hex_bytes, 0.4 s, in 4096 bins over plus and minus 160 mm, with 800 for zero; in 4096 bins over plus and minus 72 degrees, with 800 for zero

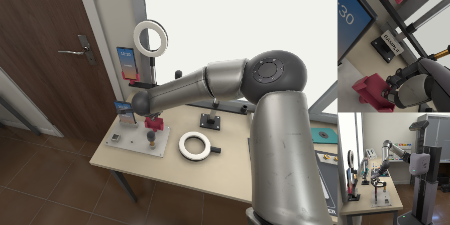R -59 476 400, 0 100 0, 23 0 97, 0, tips 13 31 104, 20 42 105, 5 42 105, -9 34 53. Base. Head -10 48. Camera 1360, 0 74 67, 100 0 0

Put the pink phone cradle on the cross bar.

7C383567B800800800FFF8008008008008008008008008008008017EF800800800800800
